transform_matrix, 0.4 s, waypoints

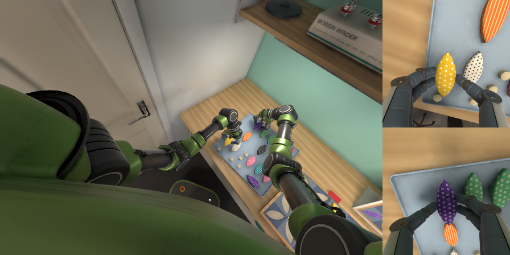R 682 -252 44, 0 0 -100, -51 -86 0, 32, tips 0 -24 144, 12 25 146, -12 25 146. L 504 -88 45, 0 0 -100, -36 -93 0, 33, tips 0 24 145, 12 -26 146, -12 -26 146. Base. Camera 96 21 882, 43 16 -89, 35 -94 0
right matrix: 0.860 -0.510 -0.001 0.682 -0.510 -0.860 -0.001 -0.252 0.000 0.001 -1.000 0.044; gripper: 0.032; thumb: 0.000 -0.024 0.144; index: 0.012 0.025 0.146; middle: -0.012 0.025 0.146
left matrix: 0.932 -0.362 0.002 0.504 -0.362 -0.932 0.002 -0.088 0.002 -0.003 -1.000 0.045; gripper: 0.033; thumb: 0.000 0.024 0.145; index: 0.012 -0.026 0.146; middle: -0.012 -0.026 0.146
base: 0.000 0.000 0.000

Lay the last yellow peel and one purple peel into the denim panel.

right matrix: 0.660 -0.751 0.000 0.638 -0.751 -0.660 -0.001 -0.234 0.001 0.001 -1.000 0.082; gripper: 0.018; thumb: 0.000 -0.009 0.139; index: 0.012 0.010 0.142; middle: -0.012 0.010 0.142
left matrix: 0.945 0.328 0.002 0.474 0.328 -0.945 -0.001 -0.101 0.002 0.002 -1.000 0.082; gripper: 0.019; thumb: 0.000 0.011 0.141; index: 0.012 -0.015 0.143; middle: -0.012 -0.015 0.143
base: 0.000 0.000 0.001
